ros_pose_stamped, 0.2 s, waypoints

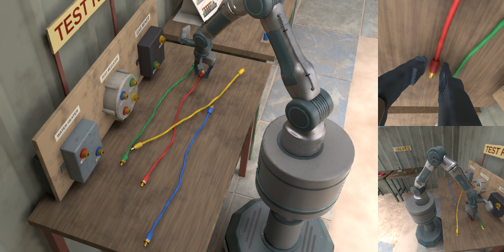R 535 -281 29, 17 -21 -96, 98 -1 18, 29. Base. Camera 58 1132 1259, 24 -64 -73, -94 -34 0
pose: {position: {x: 0.5349, y: -0.2814, z: 0.0291}, orientation: {x: 0.711, y: 0.690, z: -0.011, w: 0.134}}
gripper: {position: 0.0291}
base: {forward: 0.0000, left: 0.0000, turn_left: 0.000}

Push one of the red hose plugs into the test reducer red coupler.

pose: {position: {x: 0.5361, y: -0.2832, z: 0.0173}, orientation: {x: 0.710, y: 0.690, z: -0.011, w: 0.135}}
